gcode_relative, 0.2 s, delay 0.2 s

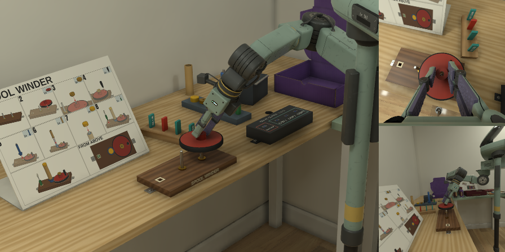R 409 450 109, 36 43 -83, 77 -63 0, 27. Base. Camera -1115 682 796, 91 -12 -40, -15 -99 -5

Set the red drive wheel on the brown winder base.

G91 G1 X0.3 Y0.3 Z-4.3 A0.0 B0.0 C0.0 S18.8
